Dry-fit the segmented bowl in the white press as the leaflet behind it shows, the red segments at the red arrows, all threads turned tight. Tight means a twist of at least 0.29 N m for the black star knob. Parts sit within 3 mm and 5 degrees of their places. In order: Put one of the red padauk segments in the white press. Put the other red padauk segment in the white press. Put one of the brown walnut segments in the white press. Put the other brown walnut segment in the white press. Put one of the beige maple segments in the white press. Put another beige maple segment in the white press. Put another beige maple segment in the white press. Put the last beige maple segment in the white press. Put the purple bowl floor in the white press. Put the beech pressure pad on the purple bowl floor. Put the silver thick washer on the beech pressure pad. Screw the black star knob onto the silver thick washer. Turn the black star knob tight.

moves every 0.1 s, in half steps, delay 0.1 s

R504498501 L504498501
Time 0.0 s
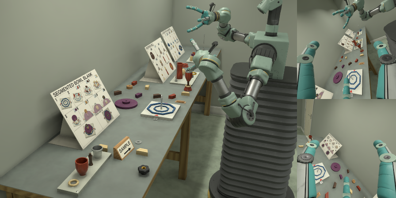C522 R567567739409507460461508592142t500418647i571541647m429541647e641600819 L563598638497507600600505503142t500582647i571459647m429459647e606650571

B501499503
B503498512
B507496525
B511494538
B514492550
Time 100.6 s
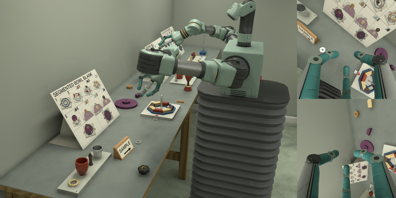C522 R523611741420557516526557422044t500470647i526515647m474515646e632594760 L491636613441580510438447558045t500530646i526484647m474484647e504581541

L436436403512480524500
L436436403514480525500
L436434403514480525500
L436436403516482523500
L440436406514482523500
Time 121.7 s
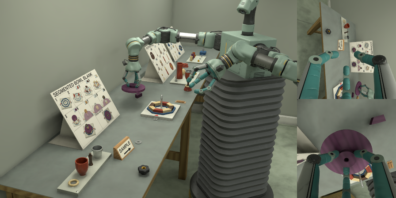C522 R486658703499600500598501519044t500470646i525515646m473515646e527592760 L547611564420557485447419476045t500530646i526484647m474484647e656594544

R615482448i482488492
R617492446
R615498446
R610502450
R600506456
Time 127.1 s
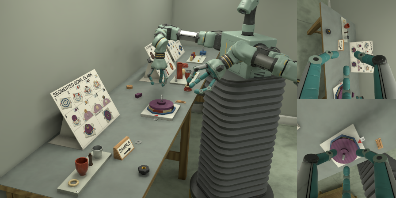C522 R515651701498600500598502519056t500464646i531518646m469518646e532589772 L547611564420557485447419476045t500530646i526484647m474484647e656594544

R448486629503500505500
R448492629503500505500
R448496629503500505500
R446498630503500505500
R446498630503500505500
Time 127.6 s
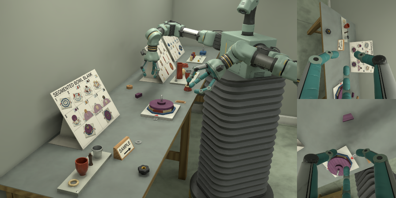C522 R503649728495600502598504519056t500464647i531518646m469518646e542589790 L547611564420557485447419476045t500530646i526484647m474484647e656594544

R448498631502500507500
R448498629
R448502629502500507500
R446508628
R445516626503500505500
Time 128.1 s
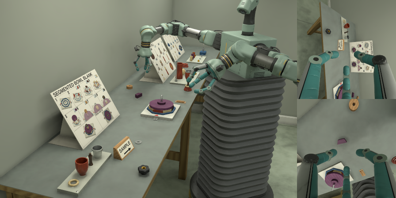C522 R490650758491600503598508520056t500464647i531518646m469518646e551590801 L547611564420557485447419476045t500530646i526484647m474484647e656594544

R442530621503500505500
R440546614502500507500
R442566602502500507500
R444580588502500507500
R447592568
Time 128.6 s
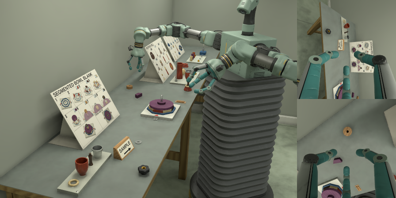C522 R479659780489599503597511520056t500464647i531518646m469518646e551596803 L547611564420557485447419476045t500530646i526484647m474484647e656594544

R453596549503500505500
R462586531503500505500
R474570518
R487540509
R496518501
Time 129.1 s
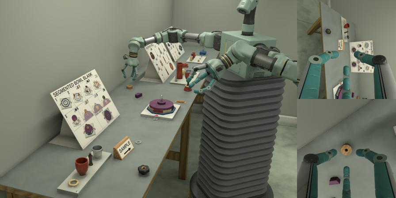C522 R470677789486599505597512520056t500464647i531518646m469518646e546604797 L546611565420558485447419476045t500530646i526484647m474484647e656594544

hold
R502498499
hold
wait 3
R504496499
hold
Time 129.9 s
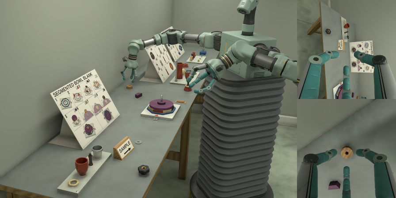C522 R469679789486599505597513520056t500464647i531518646m469518646e546604797 L547611564420557485447419476045t500530646i526484647m474484647e656594544

hold
R502496499
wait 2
R503508497e494498492
R503522497
R501534496499500502500
R501540496
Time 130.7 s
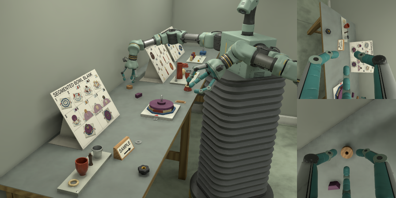C522 R469681788486599505597513520056t500464647i531518646m469518646e546604796 L547611564420557485447419476045t500530646i526484647m474484647e656594544

R503544497
R503542497t500504500i497498500m503498500
R502536499t500505500i496497500m504498500
R502526501t500505500m504498500
R502514501t500505500i496498500m504498500
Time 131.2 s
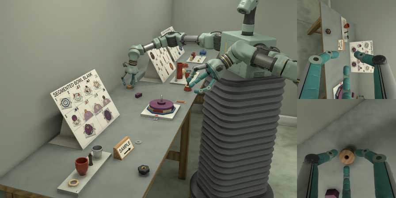C522 R469690788485599505597514520049t500468646i528516646m472517646e545609794 L547611565420557485447419476045t500530646i526484647m474484647e656594544

Rt500505500i496498500m504498500
Rt500505500i496498500m504498500
Rt500505500i496498500m504498500
Rt500502499i497498499m502498499
Rt500507497i491495496m508494496
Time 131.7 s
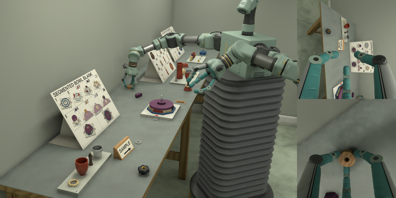C522 R469691788485599505597514520040t500473647i525514647m475515647e545609794 L547611564420557485447419476045t500530646i526484647m474484647e656594544

Rt500512495i485491493m514491493
Rt500513495i484490493m516491493
Ri485491493
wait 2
R504476499
R510456493
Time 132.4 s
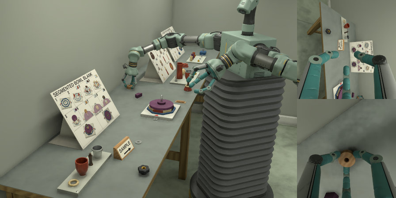C522 R469691788485599505597514520037t500474646i523514646m476514646e545609794 L547611564420557485447419476045t500530646i526484647m474484647e656594544

R523442471
R536440446
R551444417
R558450398500502500500
R562456387
